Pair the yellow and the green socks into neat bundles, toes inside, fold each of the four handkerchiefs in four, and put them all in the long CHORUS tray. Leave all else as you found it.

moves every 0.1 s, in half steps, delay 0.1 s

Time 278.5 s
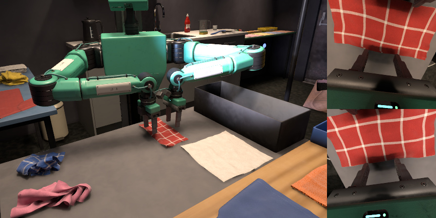C523 R483622483503600502556500417060e391565457 L507624499493600495444500583060e599553526

Re504508501 L498510502
hold
hold
L498498500
R498500500 L498500500
R498508500 L490506502502500498500
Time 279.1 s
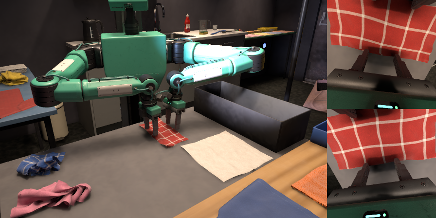C523 R483623482503600502556500417060e393566457 L507626499493600495444500583060e599554526

R498514498 L484510503
R498510498 L486508502502500498500
hold
hold
hold
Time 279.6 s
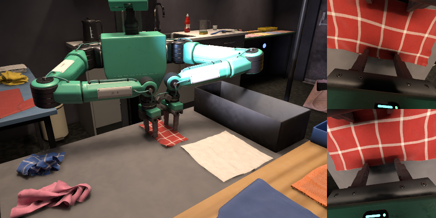C523 R483625482503600502556500417060e392567458 L505628499495600496444500583060e596555523

R500502502 L498500500
R500508502 L498504500
R498512502 L498508500
R498512502 L498510500
R498510500 L498508500
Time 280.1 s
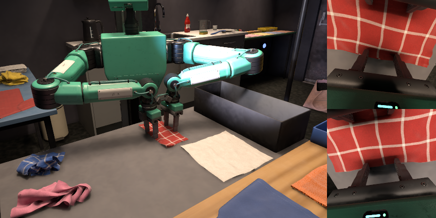C523 R483628482503600502556500417060e392568458 L505629499494600496444500583060e596556522

R500508500
hold
hold
L500506500
L500504500
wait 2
R498506500502500502490 L498504500498500500490
R498506500502500502490 L498504500500500500490
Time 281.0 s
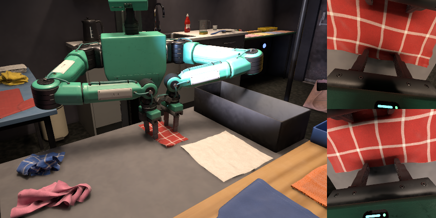C523 R483628482503600501556499417060e392568458 L505629499494600497444500583060e596556523

R498504502500500502490 L500504500500500500490
R498506502500500500490 L500504502498500500490
R498506502502500500490 L500504502498500500490
R498504502502500502490 L500504502500500498490
R498506502500500502490
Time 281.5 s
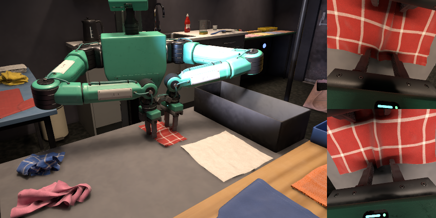C523 R484628482504600501556499417031e392568458 L505629499494600496444499583041e596556523

R498506502500500502490 L500504500500500500490
R498506502502500500490 L500504500498500500490
R498504502502500500490 L500506500498500500490
R496506503500500500491 L498506502500500498490
R498506502500500502494 L500504500500500500490
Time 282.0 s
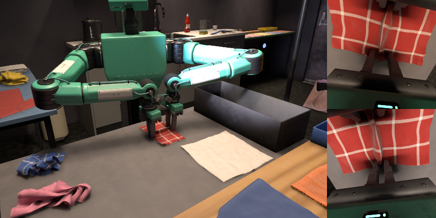C523 R484628482503600502556499417012e392568458 L505629499494600496444500583030e597557523

R498506502500500502494 L500504500500502500490
L500504500500500500490
L500504502500500498494
L500506502500500500494
hold
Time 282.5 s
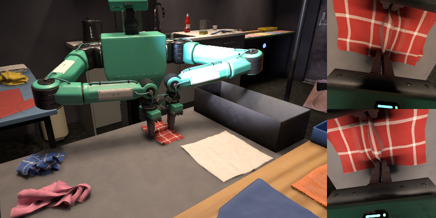C523 R484628482503600501556499417003e393568458 L505629499494600497444500583004e596557523

R498504502 L500504502500500500500
hold
R498506502 L498506502
hold
hold
L500504502
hold
hold
L500506502
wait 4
L500504502
hold
hold
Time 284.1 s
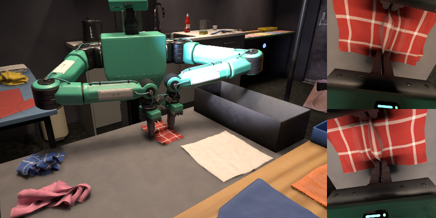C523 R484628482503600501556499417003e393568458 L505629499494600496444500583003e596557523

L500506502
hold
hold
hold
L500504502
hold
hold
L500506502
hold
hold
hold
hold
L500504502
hold
hold
L500506502
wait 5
L500504502
hold
hold
hold
R498496502502500500500 L500496502
R496486503 L500488502
R498474500 L498474502500500498500
R498464502 L498464502
R496460503502500500500 L498460502
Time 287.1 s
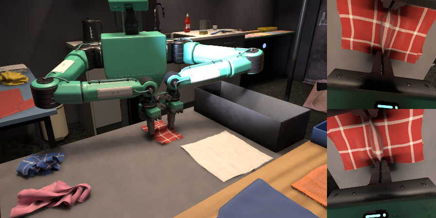C523 R483624482503600502556500417003e392567458 L505626499495600497444500583003e597555523

R496460503 L500460502
R498464502502500498500 L500464502502500498500
R498468502 L500468500
R498476500 L498476500
R498482500 L498484502
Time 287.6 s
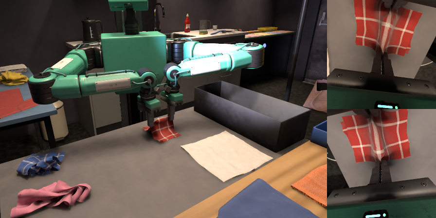C523 R483615482504600503556500417003e391563457 L505617499496600497444500583003e597550523

L498492502
hold
hold
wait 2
R498486502 L500486502
R498472502 L500470502
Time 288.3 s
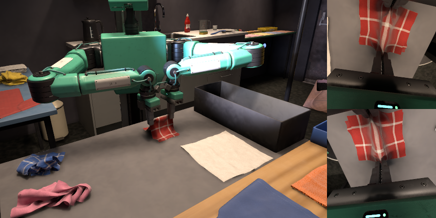C523 R483614482504600503556500417003e391562457 L505615499496600497444500583003e597549523

R500456502 L498454502e501472504
R500446502 L498448502e499466504
R498442500 L498442502
R498442500 L499442504
R500440500e500462500 L498440502
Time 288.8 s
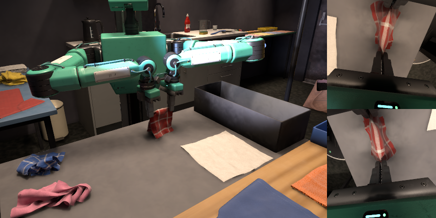C523 R483603483504600503556500417003e392556457 L505604499496600497444500583003e597542524

R500440502 L500440502
R500442502 L502442502
R502444502 L503442504
R504442501 L503442504
R505442503 L505442505500502500500
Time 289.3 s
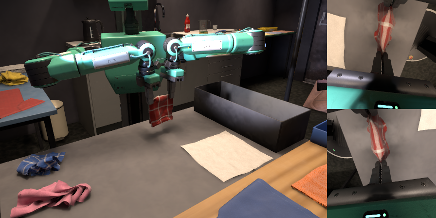C523 R484588483504600503556500417003e393547457 L506589499496600497444500583003e597535527

R505440503 L505442505
R507442503 L505442505e500470514
R507442503 L505442503
R505444503 L507442503
R505448503 L507448503
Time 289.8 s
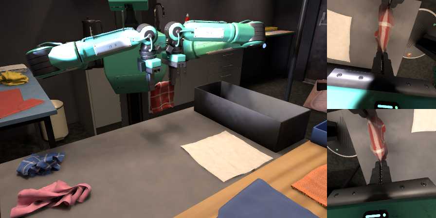C523 R485573483504600503556501417003e396539458 L507575500496600497445500583003e597527530

R504456501 L505456505
R502466502 L503466504
R502476502e503482504 L500474502
R500486502 L500486502
hold
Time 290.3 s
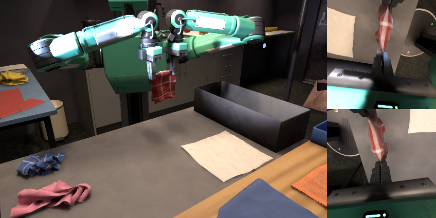C523 R487563483504600504556501417003e398533459 L509564500496600497445500583003e597523532

hold
hold
hold
hold
hold
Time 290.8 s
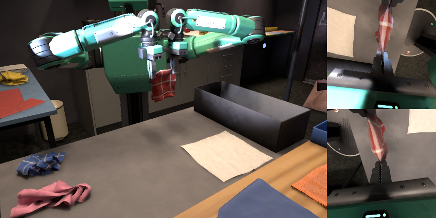C523 R487562483504600503556501417003e398532459 L509564500496600497445500583003e597523533

hold
hold
hold
B500500503
B500500513
L498498502 B500500528
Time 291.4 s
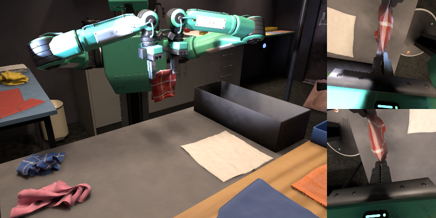C523 R487562484504600503556500417003e400532459 L509564500496600497444500583003e598523534

B500500544
B500500557
B500500567
B500500573
B500500575
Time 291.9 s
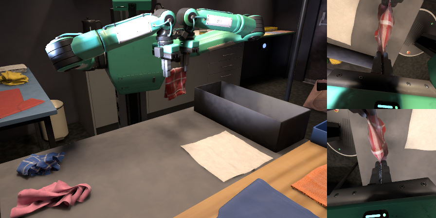C523 R504562490504600504569501427003e420532452 L523564510496600496431500573003e605523557

B500500572
B500500566
B500500556
B500500543
B500500527
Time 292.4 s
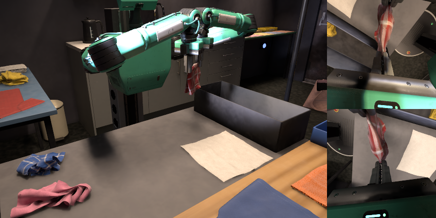C523 R528562507502600505585501448003e458532448 L541564531497600495415500553003e608523599

hold
R496498499500500498500
hold
hold
hold
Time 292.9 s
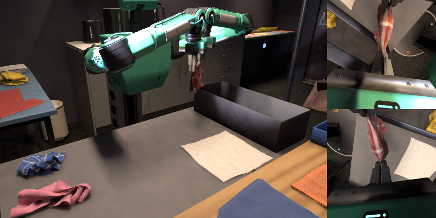C523 R530562509503600505587500450003e461532448 L542564534497600495413500550003e607523602

hold
hold
hold
R507500507500504500500 L511500506500504500500
R519500517500510500500 L526500512500508500500
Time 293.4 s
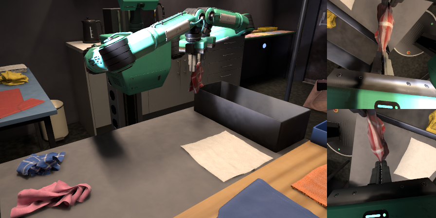C523 R530562509503600505587500450003e461532448 L543564534497600495413500550003e607523602

R531502527498514500500 L542502519500514500500
R538502534498516500500 L552502521500518498500
R543502535498518500500 L557502522502518498500
R543502535500520500500 L557502522502518498500
R543502535500520500500 L557500522502520500500
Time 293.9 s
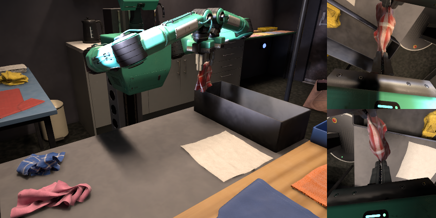C523 R540563516503600503579500439003e470530453 L555565538497600496421500561003e610529612

R543502535500520500500 L557500524500520500500e503522552
R543502535500518500500 L557502524500518498500e501520551
R540502533498518500500e539488536 L557502522500518498500e498520547
R540502533498520500500e537488538 L557502522502518498500
R540500533500520500500e537492538 L555500523502518498500
